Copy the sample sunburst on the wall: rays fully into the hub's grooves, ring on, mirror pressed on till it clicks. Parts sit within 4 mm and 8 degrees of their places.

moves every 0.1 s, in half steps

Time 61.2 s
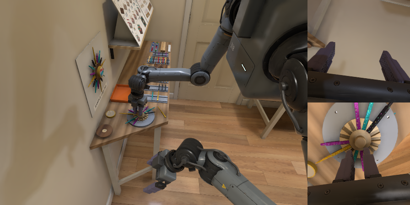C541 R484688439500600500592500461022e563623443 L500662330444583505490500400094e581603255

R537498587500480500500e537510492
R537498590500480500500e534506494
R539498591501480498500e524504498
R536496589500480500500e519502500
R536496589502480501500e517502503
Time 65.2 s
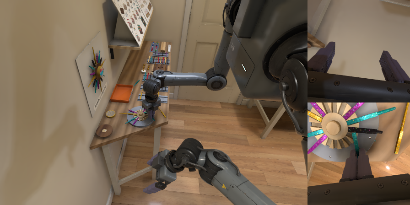C541 R502691431500600501581500559006e582626439 L500662330444583505490500400094e581603255

R497504435497482501500
R498508457500490500500
R496508484500496500500
R492508502
hold
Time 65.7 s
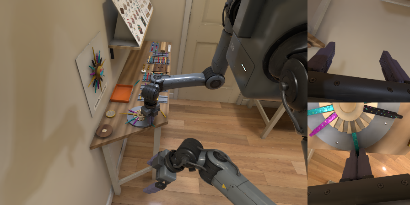C541 R501692424500600500577500564006e580626441 L500662330444583505490500400094e581603255

hold
hold
hold
hold
R497502505
R493504508
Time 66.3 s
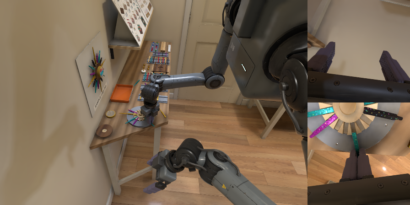C541 R500693424500600500577500564006e579626442 L500662330444583505490500400094e581603255

R492506509
R491508511
R490508513
R491508511500500500510
R495506504500500500507
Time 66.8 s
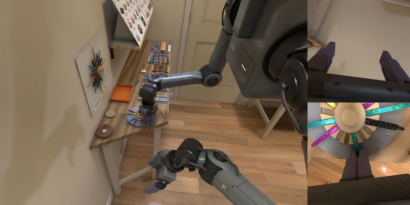C541 R498695427500600500577500564006e577625445 L500662330444583505490500400094e581603255

hold
hold
R501496503
R499482513
R498470527500502500509
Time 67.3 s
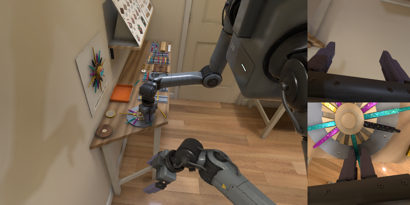C541 R498692429500600500577500564013e577625444 L500662330444583505490500400094e581603255

R497478559498504499500
R497494587498506499500e499500490
R497500603499510497500e493498503
R497500603499512497500e485498510
R493498601498512499500e480498514
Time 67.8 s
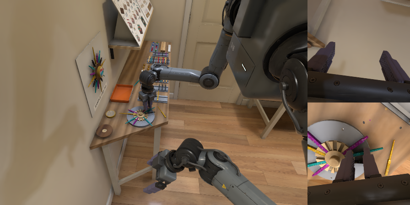C541 R496690454501600498582500557022e575625441 L500662330444583505490500400094e581603255

R494498604498512499500e477496519
R497498603498512499500
R496498605498512499500
R494498604499514497500
R495498602499514497500
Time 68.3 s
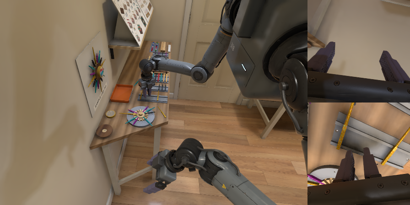C541 R495690483503600495588500547022e566623450 L500662330444583505490500400094e581603255

R495498602498512499500
R497498603500510500500
R496498597500510500500
R495500586498508499500
R497498568
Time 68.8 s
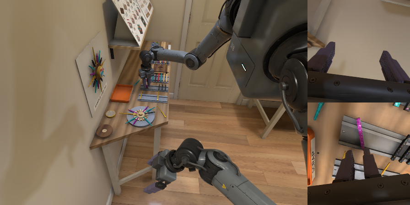C541 R494690509503600493592500539022e560615469 L500662330444583505490500400094e581603255

R498498550500502500500
R501500526502502501500
hold
hold
hold
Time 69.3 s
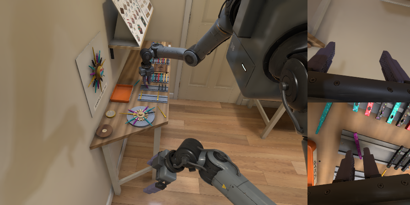C541 R494690513503600494593500538022e559612474 L500662330444583505490500400094e581603255

hold
R502510492498500499500
R506520485
R507522488
R503520495
